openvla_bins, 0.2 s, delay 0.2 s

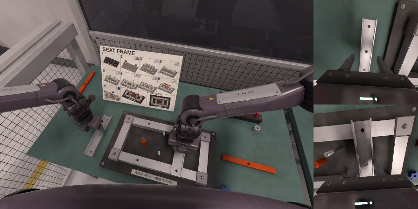R 103 191 661, 1 56 83, 97 21 -14, 43. L -294 122 726, 0 56 83, 97 21 -14, 68. Base. Head 3 56. Camera 713, 0 -56 -83

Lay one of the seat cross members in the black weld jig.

128 130 130 128 128 128 78 128 128 128 128 128 128 158 128 128 128 128 128
